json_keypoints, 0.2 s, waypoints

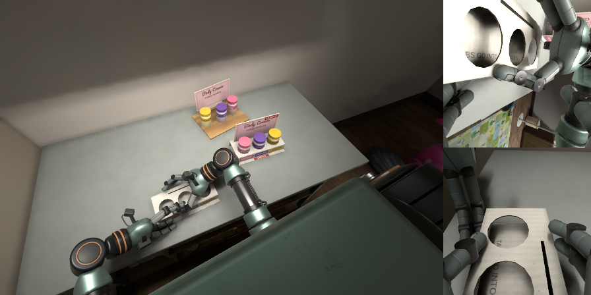R 406 13 832, 2 88 -47, 100 1 5, 73, tips 0 -44 145, 12 43 146, -12 50 146. L 343 18 847, 18 -87 -47, 5 -47 88, 101, tips 0 59 145, 12 -60 146, -12 -58 147. Base. Camera 116 -33 1464, 52 -26 -81, -45 -89 0
{"right": {"points": [404.0, -93.2, 887.9, 359.8, 12.5, 829.3, 452.7, 13.0, 833.9], "thumb": [0.0, -43.6, 145.2], "index": [11.5, 42.9, 146.3], "middle": [-11.5, 50.4, 146.0]}, "left": {"points": [321.8, 121.7, 903.4, 346.2, -10.3, 900.6, 340.3, 46.0, 794.0], "thumb": [0.0, 58.9, 145.4], "index": [11.5, -59.6, 146.4], "middle": [-11.5, -58.1, 146.7]}, "base": [0.0, 0.0, 0.000]}

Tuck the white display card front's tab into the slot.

{"right": {"points": [403.4, -93.4, 885.5, 359.8, 12.0, 826.3, 451.5, 12.7, 831.3], "thumb": [0.0, -43.9, 145.3], "index": [11.5, 43.4, 146.3], "middle": [-11.5, 44.7, 146.3]}, "left": {"points": [322.1, 121.8, 904.6, 346.2, -9.6, 900.5, 341.9, 45.4, 796.7], "thumb": [0.0, 59.2, 145.9], "index": [11.5, -52.6, 147.4], "middle": [-11.5, -58.4, 147.0]}, "base": [-0.1, 0.1, 0.000]}
